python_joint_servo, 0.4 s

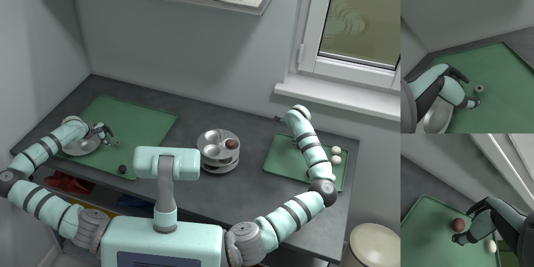R joints 93 78 -47 77 92 -104 88, 700 -432 66, 0 2 -100, 81 -59 -1, 36, tips 13 6 104, 12 72 105, 6 36 62. L joints 79 101 -49 106 112 -53 62, 619 322 54, 6 -47 -88, -99 -13 0, 27, tips 13 -12 104, 12 -67 106, 5 -36 62. Torso joints 65. Base. Camera -476 -177 1155, 73 9 -68, 12 -99 0
right.servo_j([1.615, 1.353, -0.812, 1.352, 1.611, -1.811, 1.534])
right.gripper.move(0.036)
right.move_thumb(0.013, 0.006, 0.104)
right.move_index(0.012, 0.072, 0.105)
right.move_middle(0.006, 0.036, 0.062)
left.servo_j([1.382, 1.762, -0.860, 1.856, 1.955, -0.919, 1.084])
left.gripper.move(0.027)
left.move_thumb(0.013, -0.012, 0.104)
left.move_index(0.012, -0.067, 0.106)
left.move_middle(0.005, -0.036, 0.062)
torso.move(0.065)
base.move(0.000, 0.000, 0.000)

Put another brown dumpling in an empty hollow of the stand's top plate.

right.servo_j([1.610, 1.335, -0.818, 1.290, 1.556, -1.782, 1.491])
left.move_thumb(0.012, -0.011, 0.104)
left.move_middle(0.005, -0.037, 0.062)
